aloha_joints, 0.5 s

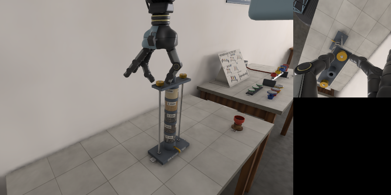R joints -46 62 -55 124 -99 -47 79, 582 10 382, 0 0 -100, 81 58 0, 39, tips 0 -32 176, 30 121 161, 0 30 178, -30 121 160. Torso joints 892. Base. Camera 107 344 568, 79 -46 -42, -51 -86 -2
[-0.807, 1.077, -0.964, 2.159, -1.727, -0.824, 1.383, 0.26, 0.000, -0.032, 0.176, 0.030, 0.121, 0.161, 0.000, 0.030, 0.178, -0.030, 0.121, 0.160, 0.892, 0.000, 0.000, 0.000]

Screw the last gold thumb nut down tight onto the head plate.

[-0.766, 1.029, -0.908, 2.159, -1.771, -0.763, 0.553, 0.25, 0.000, -0.032, 0.176, 0.030, 0.125, 0.156, 0.000, 0.030, 0.178, -0.030, 0.125, 0.156, 0.892, 0.000, 0.000, 0.000]
